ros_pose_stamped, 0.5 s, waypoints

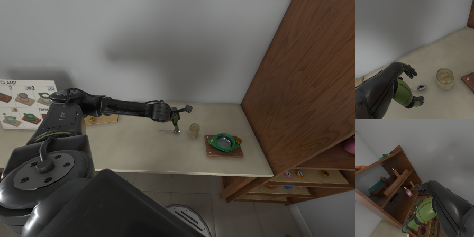R 207 -455 430, 80 47 -37, 53 -85 6, 96, tips 15 -12 123, 21 106 124, 4 106 125, -13 107 122, -28 104 102. L 460 248 125, 13 -21 -97, -87 -50 -1, 60, tips 15 -10 124, 23 -84 126, 6 -84 125, -10 -40 66, -21 -39 59. Base. Head 29 47. Camera 89 38 620, 59 33 -73, 49 -87 0
right_pose: {position: {x: 0.2069, y: -0.4548, z: 0.4302}, orientation: {x: -0.790, y: -0.243, z: -0.548, w: 0.129}}
right_gripper: {position: 0.0960}
right_thumb: {thumb_x: 0.0149, thumb_y: -0.0121, thumb_z: 0.1231}
right_index: {index_x: 0.0211, index_y: 0.1057, index_z: 0.1242}
right_middle: {middle_x: 0.0039, middle_y: 0.1063, middle_z: 0.1253}
right_ring: {ring_x: -0.0125, ring_y: 0.1067, ring_z: 0.1216}
right_little: {little_x: -0.0282, little_y: 0.1044, little_z: 0.1022}
left_pose: {position: {x: 0.4597, y: 0.2478, z: 0.1248}, orientation: {x: 0.860, y: -0.496, z: 0.108, w: 0.058}}
left_gripper: {position: 0.0598}
left_thumb: {thumb_x: 0.0147, thumb_y: -0.0095, thumb_z: 0.1242}
left_index: {index_x: 0.0233, index_y: -0.0843, index_z: 0.1258}
left_middle: {middle_x: 0.0060, middle_y: -0.0842, middle_z: 0.1253}
left_ring: {ring_x: -0.0098, ring_y: -0.0403, ring_z: 0.0660}
left_little: {little_x: -0.0215, little_y: -0.0389, little_z: 0.0591}
base: {forward: 0.0000, left: 0.0000, turn_left: 0.000}
head: {pan: 0.508, tilt: 0.824}

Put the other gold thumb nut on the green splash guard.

right_pose: {position: {x: 0.2062, y: -0.4542, z: 0.4305}, orientation: {x: -0.790, y: -0.242, z: -0.548, w: 0.130}}
right_thumb: {thumb_x: 0.0149, thumb_y: -0.0120, thumb_z: 0.1231}
left_pose: {position: {x: 0.4012, y: 0.4335, z: 0.1255}, orientation: {x: 0.942, y: -0.314, z: 0.117, w: 0.038}}
left_thumb: {thumb_x: 0.0149, thumb_y: -0.0096, thumb_z: 0.1248}
left_index: {index_x: 0.0233, index_y: -0.0845, index_z: 0.1258}
left_middle: {middle_x: 0.0060, middle_y: -0.0844, middle_z: 0.1253}
left_ring: {ring_x: -0.0099, ring_y: -0.0403, ring_z: 0.0657}
left_little: {little_x: -0.0215, little_y: -0.0389, little_z: 0.0590}
base: {forward: 0.0001, left: 0.0003, turn_left: 0.001}
